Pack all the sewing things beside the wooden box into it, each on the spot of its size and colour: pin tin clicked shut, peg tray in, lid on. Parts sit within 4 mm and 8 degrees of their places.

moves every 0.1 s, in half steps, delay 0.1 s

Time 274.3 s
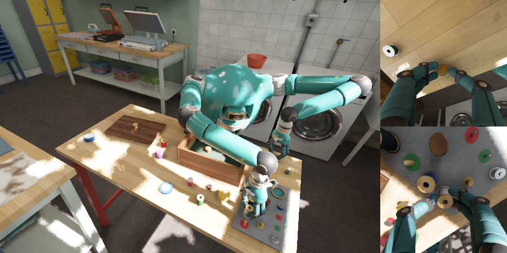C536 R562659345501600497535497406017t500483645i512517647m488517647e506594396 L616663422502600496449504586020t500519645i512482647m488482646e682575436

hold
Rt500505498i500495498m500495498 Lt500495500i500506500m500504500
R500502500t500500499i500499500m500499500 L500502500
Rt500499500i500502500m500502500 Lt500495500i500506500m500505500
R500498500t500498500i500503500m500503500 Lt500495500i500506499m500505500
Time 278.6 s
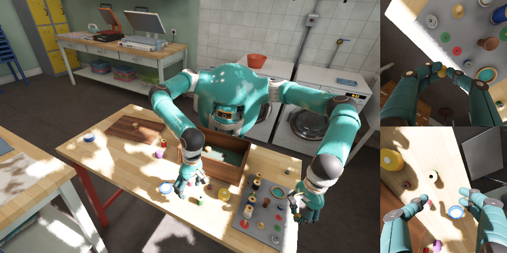C536 R503648360500600499422499438059t500461645i512537647m488538647e472587428 L596651335501600496475504597008t500513644i512490646m488486646e640581396

B498500456
B499500468
B499500484
hold
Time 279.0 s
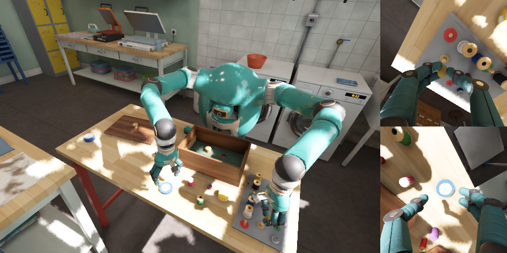C536 R484648371500600499414499449059t500461645i512537647m488538647e463587443 L572651334500600496489504599008t500513644i512490646m488486646e624581387

hold
hold
hold
hold
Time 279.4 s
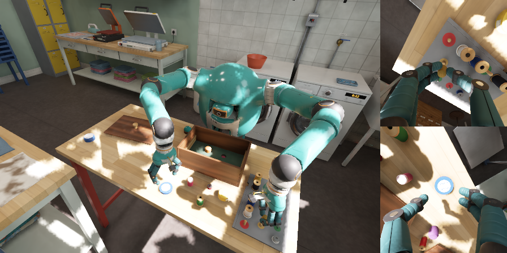C536 R483648372499600499413499450059t500461645i512537647m488538647e462587444 L571651334500600496489504599008t500513644i512490646m488486646e623581387

hold
hold
R500522500 L502512500
R500542500 L502522502
R502546500 L502522502
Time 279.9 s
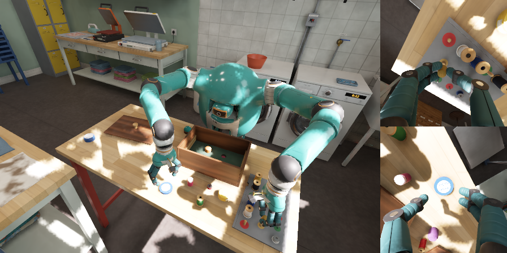C536 R483651372499600499413499450059t500461645i512537647m488538647e462588444 L571653334500600496489504599008t500513644i512490646m488486646e623581387

R502536500 L502516500
R500528500498498500500
R500520500 L500502500
L500500500
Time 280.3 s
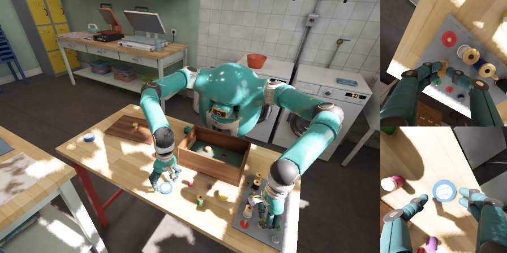C536 R483658372499600499414499449059t500461645i512537647m488538647e462593444 L571656334500600496489504599008t500513644i512490646m488486646e624583387

hold
Lt500492497i500506498m500509497
hold
hold
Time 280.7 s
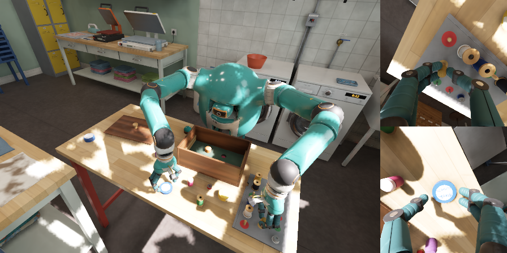C536 R483659372499600499414499449059t500461645i512537647m488538647e462593444 L571656334500600496489504599008t500513644i512490646m488486646e624583387

L500502500498500498500
L500506500
L498508500498500498500
L498510500
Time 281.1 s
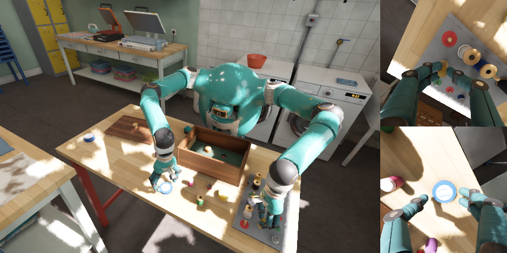C536 R483659372499600499414499449059t500461645i512537647m488538647e462593444 L571657334501600495489505599008t500513645i512490646m488486646e624583387

L500512500498500500500
L500512500
L502510500
L500510500
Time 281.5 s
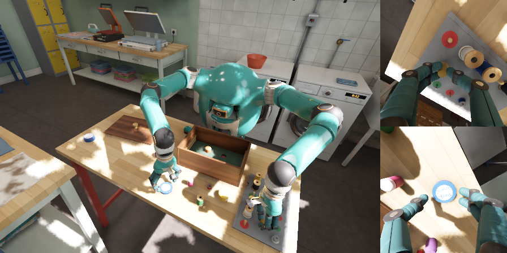C536 R483659372499600499414499449059t500461645i512537647m488538647e462593444 L571659334501600494489506599008t500513645i512490646m488486646e624584387

L500510500
L500510500
L500508500
hold
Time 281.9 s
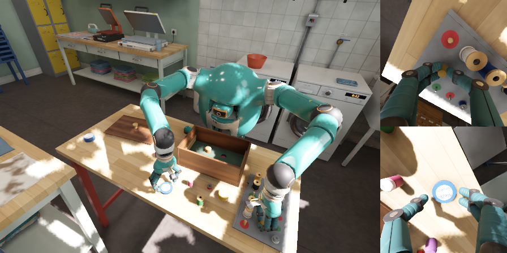C536 R483659372499600499414499449059t500461645i512537647m488538647e462593444 L571661334501600494489506599008t500513645i512490646m488486646e624585386

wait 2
Lt500496498i500503499m500504498
L500502500t500499500i500501500m500501500
Lt500501500i500498500m500498500
L500498500t500503500i500497500m500497500
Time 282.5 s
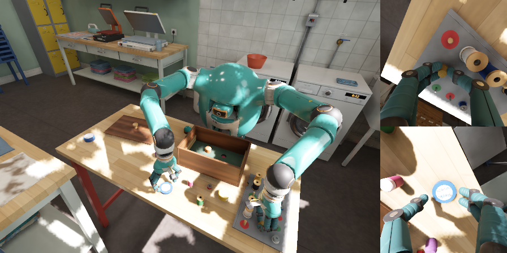C536 R483659372499600499414499449059t500461645i512537647m488538647e462593444 L571662334501600494489506599009t500514645i512489646m488486646e624585386

L500490500t500504500i500496500m500496500
L500480500t500508500i500489500m500492500
L500472500t500516500i500482500m500484500
L498466502t500522500i500476500m500478500
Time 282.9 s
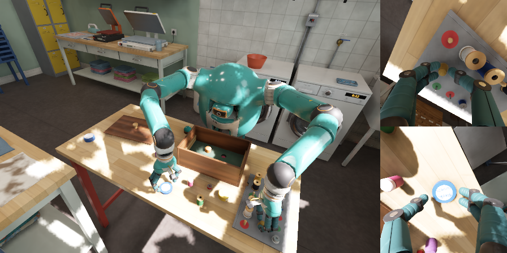C536 R483659372499600499414499449059t500461645i512537647m488538647e462593444 L571660334501600494489506599019t500519645i512484646m488481646e624584386

L489458513502496500500m500484500
L475452523502492500500t500510500
L458462542502486500500m500496500
L441476561502480502500e482474505
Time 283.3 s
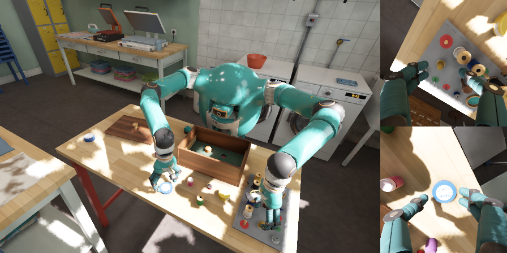C536 R483659372499600499414499449059t500461645i512537647m488538647e462593444 L569651336501600495486506599061t500540645i512462647m488462646e624580387

L434488570502476502500e472474504
L434496570502476500500
L434504568502476500500
L437510564502478502500
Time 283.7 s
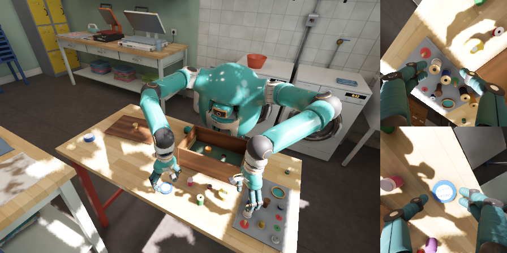C536 R483659372499600499414499449059t500461645i512537647m488538647e462593444 L555647351501600496470504595063t500541645i512461646m488460646e618575388

L451514551502482502500
L464520538502488502500
L479524523502492500500
L489522511
